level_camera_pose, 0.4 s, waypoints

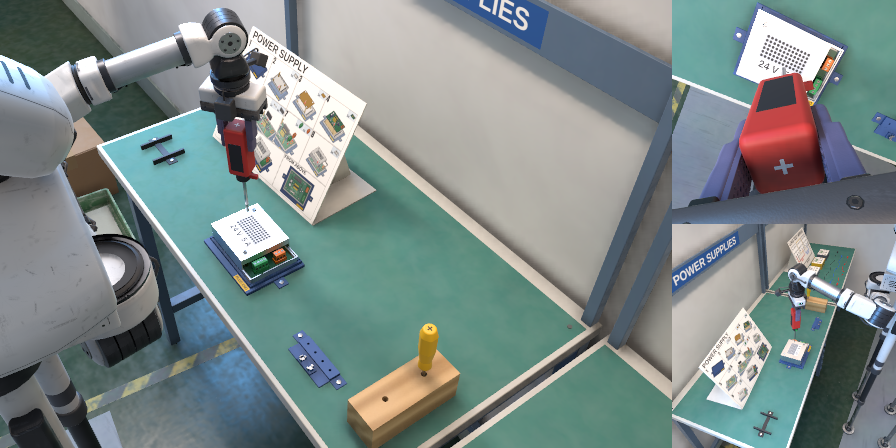R -180 800 1043, 1 100 0, 95 -1 -31, 42. Base. Camera 1094, 0 70 72, 100 0 0
R455700511501600500595499469042 B500500500

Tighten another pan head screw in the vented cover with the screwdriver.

R454706495501600500594499466032
